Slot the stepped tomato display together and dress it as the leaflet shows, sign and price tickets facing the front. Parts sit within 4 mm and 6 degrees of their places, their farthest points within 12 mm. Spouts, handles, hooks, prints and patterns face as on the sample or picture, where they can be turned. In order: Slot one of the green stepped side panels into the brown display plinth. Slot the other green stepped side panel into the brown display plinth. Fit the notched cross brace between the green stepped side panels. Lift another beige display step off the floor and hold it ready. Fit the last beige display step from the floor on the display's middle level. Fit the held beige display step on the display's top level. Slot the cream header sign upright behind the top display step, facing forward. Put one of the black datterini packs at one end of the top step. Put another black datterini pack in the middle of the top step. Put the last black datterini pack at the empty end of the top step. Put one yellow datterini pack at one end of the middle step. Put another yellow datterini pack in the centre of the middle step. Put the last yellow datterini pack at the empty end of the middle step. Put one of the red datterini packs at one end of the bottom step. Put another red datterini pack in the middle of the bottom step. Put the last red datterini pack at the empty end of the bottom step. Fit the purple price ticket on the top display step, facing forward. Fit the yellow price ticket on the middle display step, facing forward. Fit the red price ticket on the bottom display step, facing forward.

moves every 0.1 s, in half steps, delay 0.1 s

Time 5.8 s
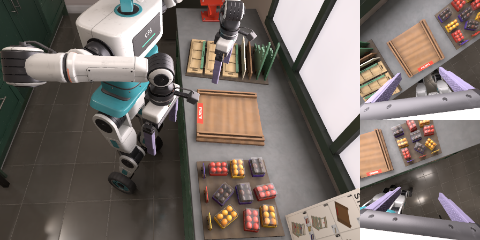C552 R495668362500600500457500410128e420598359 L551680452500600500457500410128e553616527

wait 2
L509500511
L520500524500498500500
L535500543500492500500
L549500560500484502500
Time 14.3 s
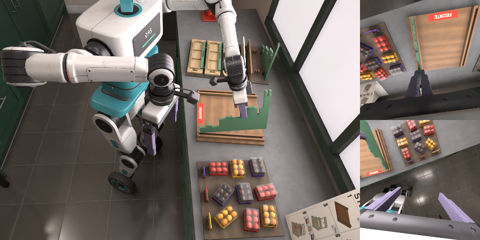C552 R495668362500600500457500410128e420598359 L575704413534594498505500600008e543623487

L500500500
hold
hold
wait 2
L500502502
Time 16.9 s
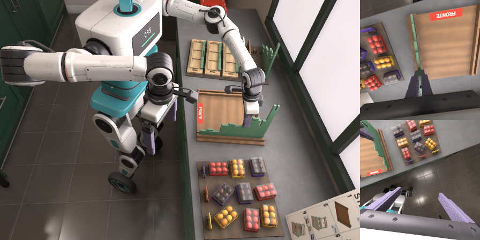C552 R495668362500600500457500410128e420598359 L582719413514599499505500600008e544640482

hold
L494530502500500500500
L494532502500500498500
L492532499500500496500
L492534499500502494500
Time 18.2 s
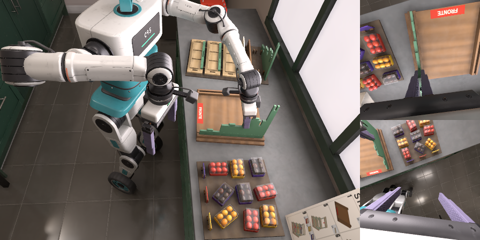C552 R495668362500600500457500410128e420598359 L582721413518598499505500600008e544640482

L500510500500500502500
L500504502500500500500
L500500500
L500500500500500500517
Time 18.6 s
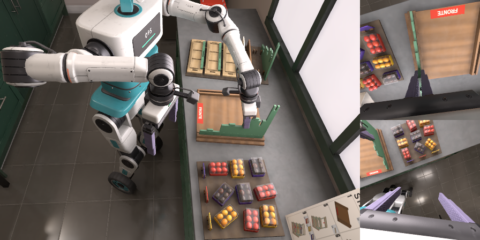C552 R495668362500600500457500410128e420598359 L582721413518598499505500600008e545639483

hold
hold
hold
hold
hold
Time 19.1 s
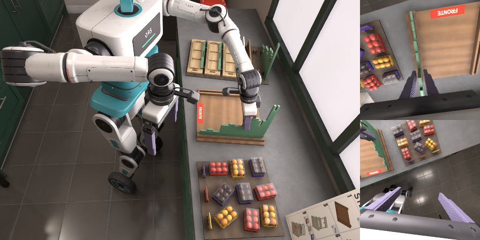C552 R495668362500600500457500410128e420598359 L582721413518598499505500600025e545639483

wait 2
L500484500
L500464500
L496438502
L488422501500500502500e494450505
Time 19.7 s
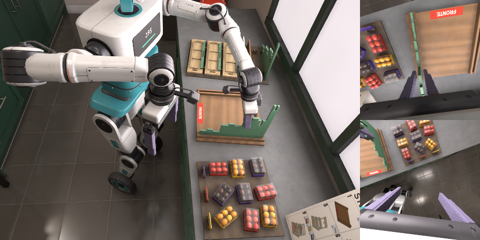C552 R495668362500600500457500410128e420598359 L582715413518598499505500600025e545635484

L466432503502500504500
L442458503501500508500
L423498504501500512500
L411532505501500514475
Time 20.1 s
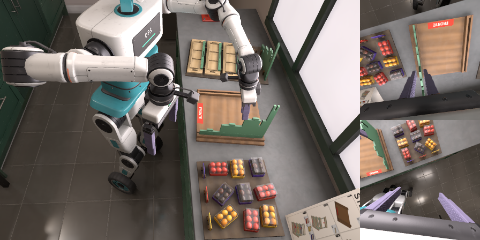C552 R495668362500600500457500410128e420598359 L572703413514599499505500600025e544626487

L411554505501500514500
L413564503501500512500
L423568504501500512500
L438564503501500510500
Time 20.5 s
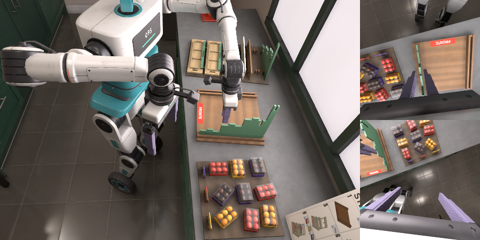C552 R495668362500600500457500410128e420598359 L553715414505600500505500600004e546630487

L458548503500500506500
L476530500500502504500
L490522499
L498520500
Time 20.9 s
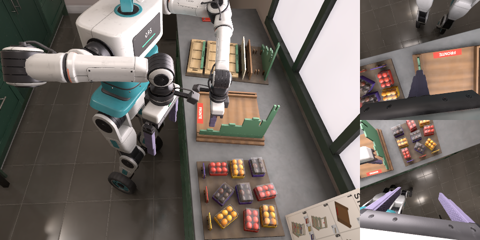C552 R495668362500600500457500410128e420598359 L545725415500600500506500600000e546634486

L502522500
L500524500
L500524500
L502520500
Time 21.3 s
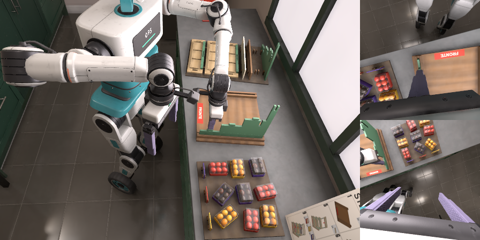C552 R495668362500600500457500410128e420598359 L545730415500600500506500600000e546637485

L500518500
L500522500
L500526502
L502524502
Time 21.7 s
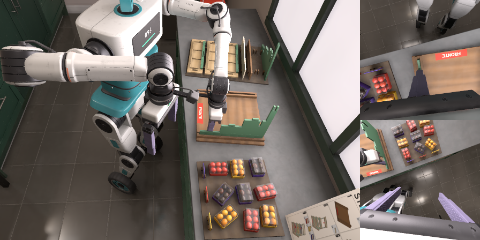C552 R495668362500600500457500410128e420598359 L545732415500600500506500600000e546638485

L502524502
hold
L502514502
L502502502
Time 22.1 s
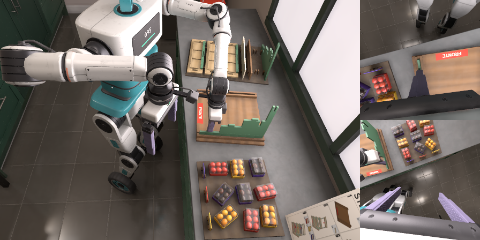C552 R495668362500600500457500410128e420598359 L545732415500600500506500600000e546638485

L502484502
L500468502
L498464500
L500472500
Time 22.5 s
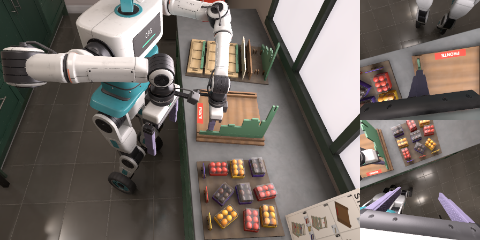C552 R495668362500600500457500410128e420598359 L545728415500600500506500600000e546635486

L502484500
L500494500
hold
hold
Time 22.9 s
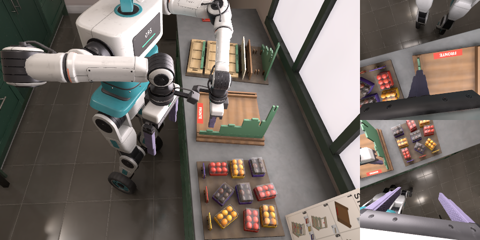C552 R495668362500600500457500410128e420598359 L545725415500600500506500600000e546634486

hold
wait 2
R490506497 L501496512500504500500
R475516492 L502490528502510502500
R455528486 L506482549502520502500
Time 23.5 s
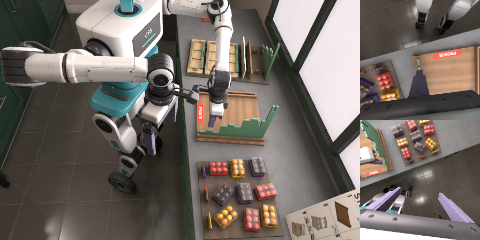C552 R494669361500600500457500410128e417600358 L545724417500600500508500600000e547633489

R439540481 L508476569504528502500
R431546480 L515472587506534504500
R435546481 L522470598506538504526
R455536486 L530470601506540504500
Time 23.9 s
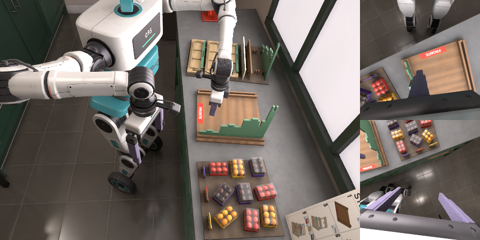C552 R480678357501600500457501410128e403615353 L547718433498600503530498595000e553628505

R473524492 L536472599506540504500e513480583
R486512495 L542474600508538505500
L544476598508538505500
R498500500 L551478594508536505500
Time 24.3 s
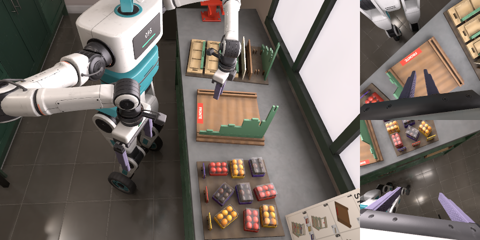C552 R475682356500600500457500410128e400621352 L556712455497600508557495582026e556624525

L555480591506536504500
L559482589506536504500
L563482587506534504500
L565484584506532502500e492500552
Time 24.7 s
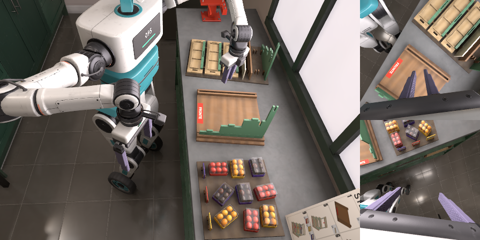C552 R475682356500600500457500410128e400621352 L568708475496599512578495563026e555626541

L568486582506532502500e490500545
L572488582506532502500e491504539
L574490580506532502500
L576490578506530502500
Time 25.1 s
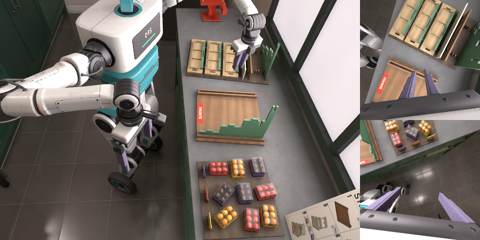C552 R475682356500600500457500410128e400621352 L584705494497599516591495542026e553627550

L578492575504530502500
L578492573504528502500
L580492573506528502500
L583494571506528502500
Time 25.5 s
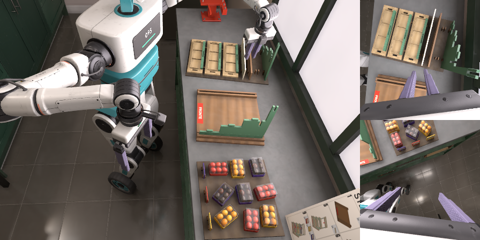C552 R475682356500600500457500410128e400621352 L601703511499598520598497521026e553629553

L585496567504528500500
L585496565504528500500
L583496565504526500500
L576496556504522500500
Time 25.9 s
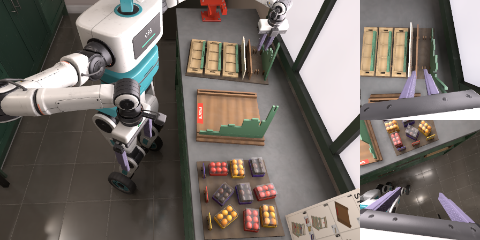C552 R475682356500600500457500410128e400621352 L619702526501597522600499501026e555632548

L567498546502518500500
R500500500 L548498528502514500500
L529500514502510498500
L514500505
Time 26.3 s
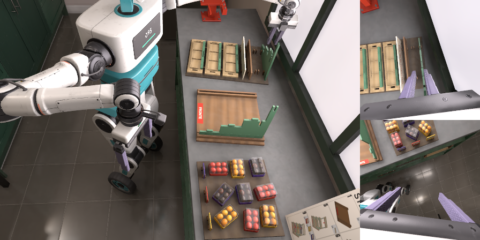C552 R475682356500600500457500410128e400620352 L631701535502597523599501489026e558636539

hold
hold
hold
hold
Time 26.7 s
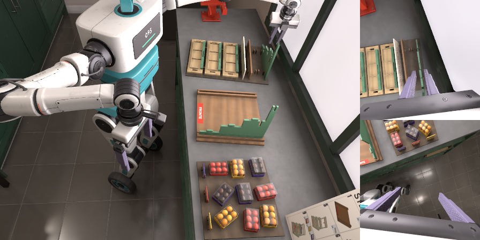C552 R475682356500600500457500410128e400620352 L632701536503597524599500487026e558636539

hold
hold
L500508500
L500520500
L500538500
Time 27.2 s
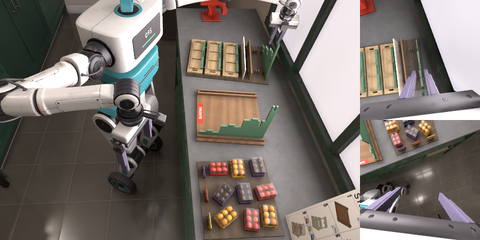C552 R475682356500600500457500410128e400620352 L632703536503597524599500488026e558637539

L502550500
L500558500
L500558498
L500548500
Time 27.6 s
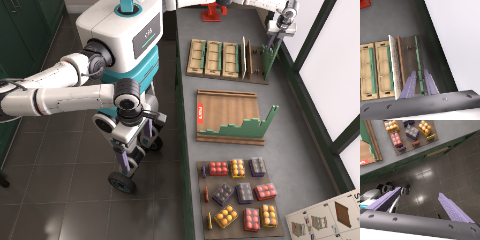C552 R475682356500600500457500410128e400620352 L633715536503597524599500488026e558643539

L500536500
L500524500500500500500
L500512498
hold
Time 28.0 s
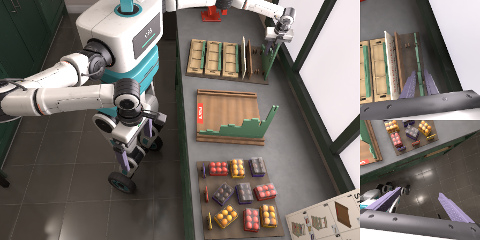C552 R475682356500600500457500410128e400620352 L633721536503597524599500488026e558645538

L500502500
L500500500500500500474
hold
L502500500
hold
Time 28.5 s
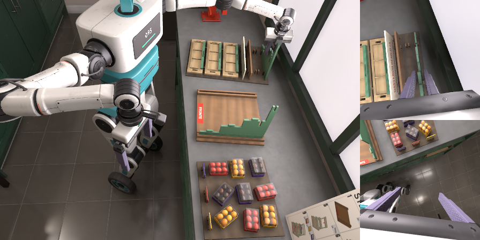C552 R475682356500600500457500410128e400620352 L633721536503597524599500488014e559646538

L500500500
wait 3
L500492500
L500482500
L502460500
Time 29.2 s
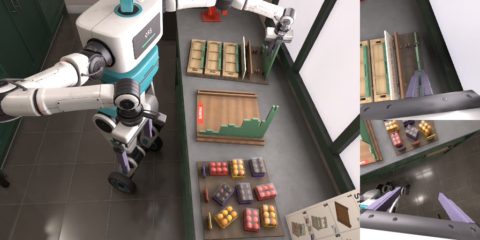C552 R475682356500600500457500410128e400620352 L633720536503597524599500488008e558645538

L500438500
L493420491500494498500e495452508
L481414482498484498500e491444511
L464416469496472498500e491450517
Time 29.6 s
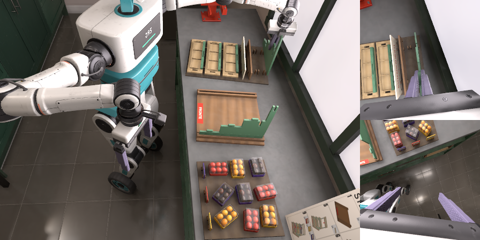C552 R475682356500600500457500410128e400620352 L632708535503597524599499489008e558638539

L451428456494462498500e488456523
L440448443494450498500
L431466432494442496500
L426488426492438495500
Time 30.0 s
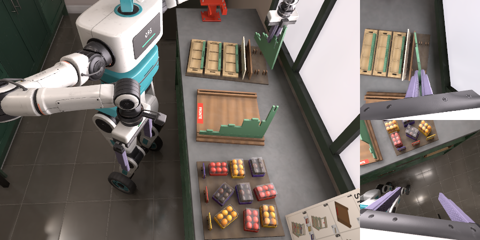C552 R475682356500600500457500410128e400620352 L620692524499598520597496524008e554627546

L422504423490436495500
L422516423490434495500
L422522421492434495500
L422526421492434495500e495492508
